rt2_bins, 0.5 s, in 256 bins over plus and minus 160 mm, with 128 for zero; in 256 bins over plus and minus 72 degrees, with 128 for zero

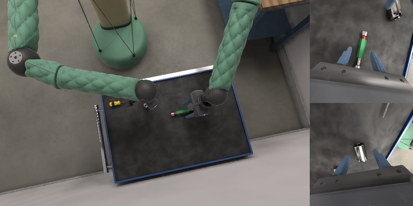R 835 142 1012, 0 0 -100, -88 -47 0, 70. L 913 317 1009, 6 -47 -88, -100 -4 -5, 56. Camera 1036 138 2016, -18 3 -98, 20 98 0

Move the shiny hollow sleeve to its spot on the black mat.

0 129 128 105 128 128 128 93 129 128 105 128 128 128 125
